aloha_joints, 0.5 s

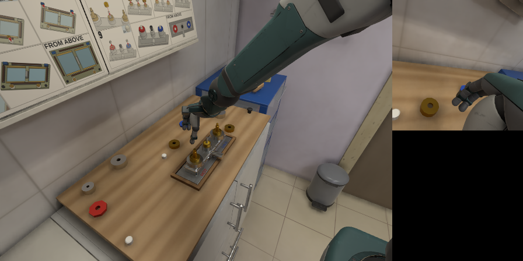R joints 25 21 117 3 22, 572 -210 138, 17 17 -97, 73 -68 1, 59, tips 15 9 124, 23 82 125, 7 83 125. Torso joints 582. Base. Camera 268 228 553, 43 -67 -61, -85 -52 -2
[0.437, 0.359, 2.033, 0.056, 0.391, 0.61, 0.015, 0.009, 0.124, 0.023, 0.082, 0.125, 0.007, 0.083, 0.125, 0.582, 0.000, 0.000, 0.000]

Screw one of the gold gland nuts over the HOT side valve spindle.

[0.376, 0.512, 1.859, 0.098, 0.087, 0.56, 0.015, 0.012, 0.124, 0.023, 0.081, 0.125, 0.006, 0.082, 0.125, 0.581, 0.000, 0.000, 0.000]
